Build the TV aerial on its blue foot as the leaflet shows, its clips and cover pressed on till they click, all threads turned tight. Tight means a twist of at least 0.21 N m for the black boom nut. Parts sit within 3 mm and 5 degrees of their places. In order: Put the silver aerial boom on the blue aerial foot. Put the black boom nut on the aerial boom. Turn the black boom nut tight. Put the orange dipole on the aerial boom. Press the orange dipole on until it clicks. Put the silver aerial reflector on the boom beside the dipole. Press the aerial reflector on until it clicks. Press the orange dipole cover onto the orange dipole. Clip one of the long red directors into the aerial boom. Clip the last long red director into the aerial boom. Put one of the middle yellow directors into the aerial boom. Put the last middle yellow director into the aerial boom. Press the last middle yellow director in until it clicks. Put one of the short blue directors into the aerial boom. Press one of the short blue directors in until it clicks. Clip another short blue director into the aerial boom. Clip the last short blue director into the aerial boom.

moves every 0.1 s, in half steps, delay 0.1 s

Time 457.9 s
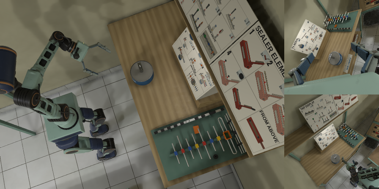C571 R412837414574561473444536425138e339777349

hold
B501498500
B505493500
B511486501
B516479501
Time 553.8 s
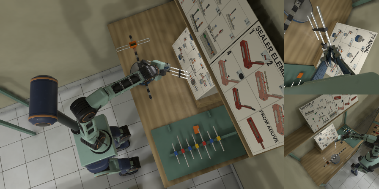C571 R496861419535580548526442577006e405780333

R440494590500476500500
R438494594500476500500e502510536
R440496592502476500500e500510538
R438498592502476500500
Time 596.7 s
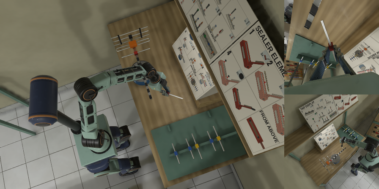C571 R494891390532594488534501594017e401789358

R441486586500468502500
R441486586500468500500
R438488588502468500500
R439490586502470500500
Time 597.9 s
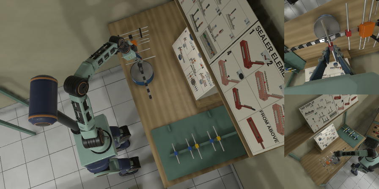C571 R454887445533594507475501597017e389793367

R478516533
R491514515
hold
R498502500
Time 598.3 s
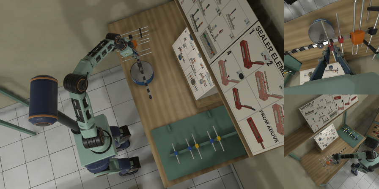C571 R451889450533594508474501597017e388796370

hold
R500500500
R500506500
R500518500500498502500
R502528500
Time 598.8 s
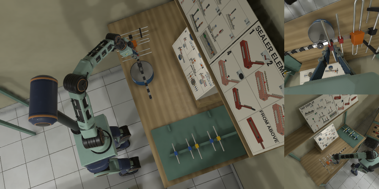C571 R450890450533594509474500596017e388796370

R502530500
R500528500
R500524500
R500522500
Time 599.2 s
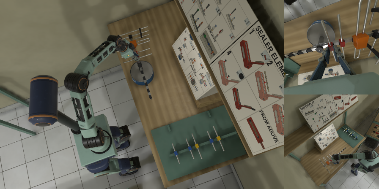C571 R451897450532594509473500596017e389797372

R500524500
R500528500
hold
R500520502
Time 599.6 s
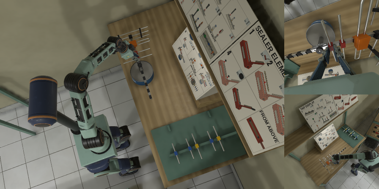C571 R451897449533594510473500596017e389797372

R500510500
R500502500
R500498500
R500496500
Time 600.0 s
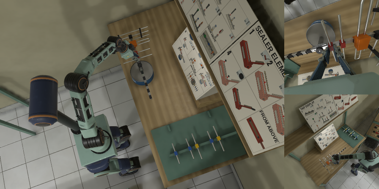C571 R451897450533594509473500596017e388797372

hold
hold
R500494500500500502514
hold
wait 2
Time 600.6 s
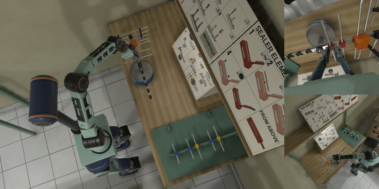C571 R451896450532594509473500596028e389797371

hold
hold
R496494500
R492480498
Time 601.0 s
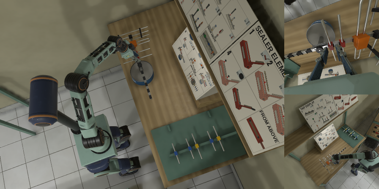C571 R451896450532594509473500596031e389797371

R495472490
R501472476
R514478461500504500500
R527482446502510502500
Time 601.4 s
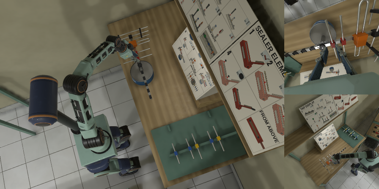C571 R451890445532594509474500597031e389793366

R539488428502516504500
R549494415500520506500
R556498407500524506500
R556502405500528506500e514484471
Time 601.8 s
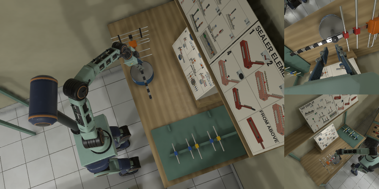C571 R461888427530595506488498599031e393787357

R556504407500528506500
R556508407500530506500
R558510407500532504500
R558510409500534504500
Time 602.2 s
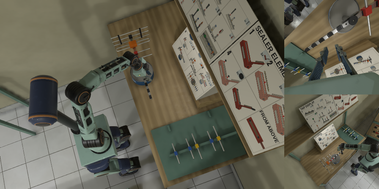C571 R474890407526596500511497599031e397785352

R558510409500534504500
R560512410498534504500
R558514411498534504500
R558514411498536504500
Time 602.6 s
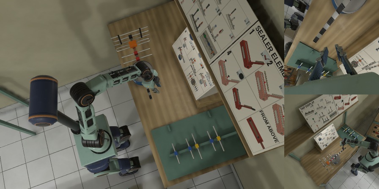C571 R487892388522597493536498593031e403786352

R560514410498536502500e529514518
R560516410498536500500
R557516413496536500500
R560516410496536500500
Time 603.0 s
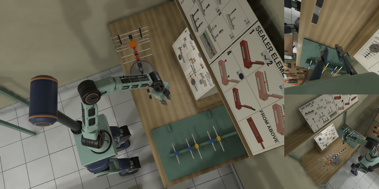C571 R500896368518597486560500580031e411789356

R558518411496534500500
R558520409496534498500
R560520412496534498500
R557520413496532498500
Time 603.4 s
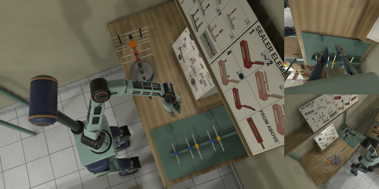C571 R513900349513597480579502562031e423795359

R558522411496530496500
R558522411496528496500
R560524410496526496500
R559528414496524496500
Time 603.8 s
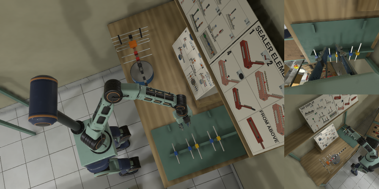C571 R525905329510596475590502543031e438803359

R555530415496522496500
R551532421496520496500e561548488
R540530436496512496500
R527528458
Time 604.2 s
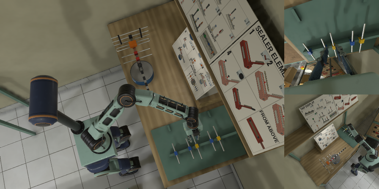C571 R536912313508595471596501530031e451813355

R513520479500500498500
R504508492
hold
hold
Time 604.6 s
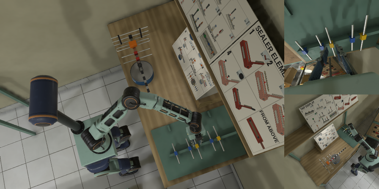C571 R538914310508595471596501529031e454815354

R500500500
R500506498
R502516494498500500500
R504524492
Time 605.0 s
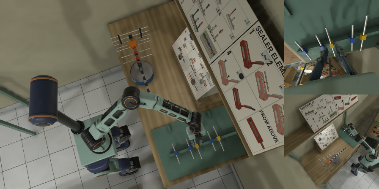C571 R538916309508595470596501530031e454816354

R505532490
R503530490
R502524492
R502514496
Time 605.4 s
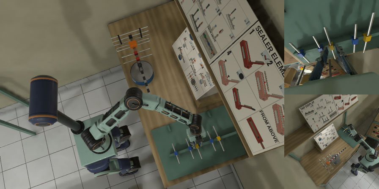C571 R539922307508595470596501529031e457819354

hold
hold
hold
R500500500500502500469
hold
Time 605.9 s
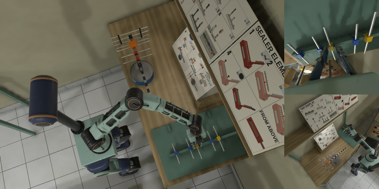C571 R539923307508595470596501529031e457819354

R500500500500500500500
hold
hold
hold
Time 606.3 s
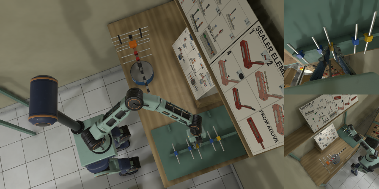C571 R539923307508595470596501529017e457819354

R498490500
R498474500
R496462508498498500500
R489460517
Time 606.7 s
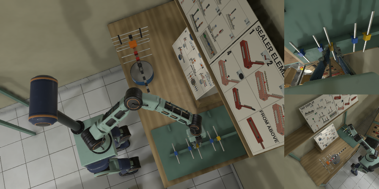C571 R539918308509595470596501530017e455816354

R476460535500494500500
R463458552500486500500
R452458567500478500500
R445460581500474502500
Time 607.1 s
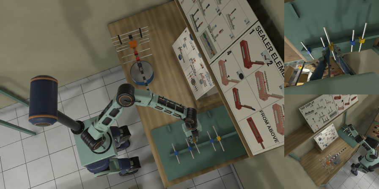C571 R531909318513595471592500539017e444807357

R440462588500470502500
R442466589500468502500
R440468588500466502500e419458507
R440470588500462502500
